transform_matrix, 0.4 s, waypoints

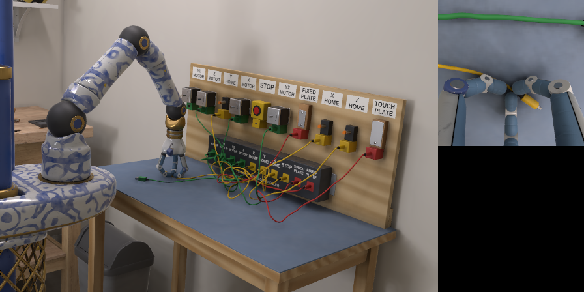R 523 85 -1, 0 0 -100, -23 97 0, 10, tips 0 -16 130, 10 6 133, -10 6 132. Base. Camera -685 -1463 582, 66 72 -23, 74 -66 7
matrix: -0.973 -0.231 -0.003 0.523 -0.231 0.973 -0.003 0.085 0.004 -0.002 -1.000 -0.001; gripper: 0.010; thumb: 0.000 -0.016 0.130; index: 0.010 0.006 0.133; middle: -0.010 0.006 0.132
base: 0.000 0.000 0.000

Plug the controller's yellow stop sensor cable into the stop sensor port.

matrix: -0.973 -0.232 -0.006 0.523 -0.232 0.973 0.001 0.086 0.006 0.003 -1.000 -0.004; gripper: 0.002; thumb: 0.000 -0.018 0.133; index: 0.003 0.002 0.133; middle: -0.004 0.003 0.133
